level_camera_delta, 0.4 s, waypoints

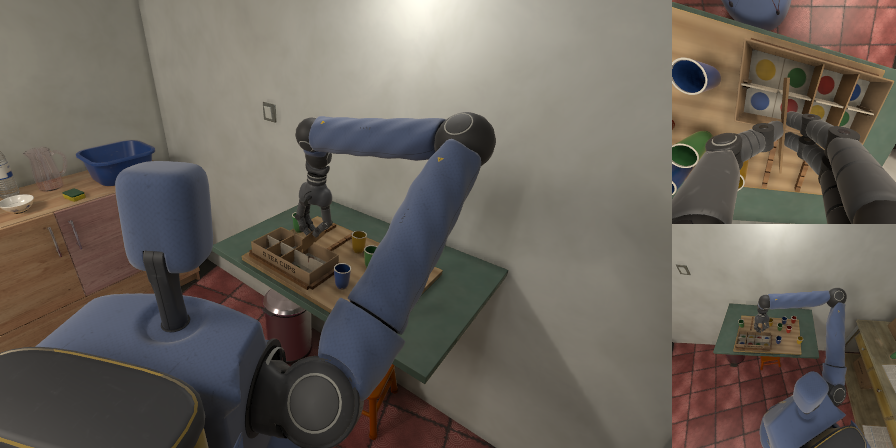R -61 650 1099, -7 100 4, -86 -8 50, 0, tips 0 -11 176, 15 9 178, -15 9 178. Camera 803, 1 49 87, 100 -2 0

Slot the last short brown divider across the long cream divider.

R486510465500520500500t500519491i500486494m500484493
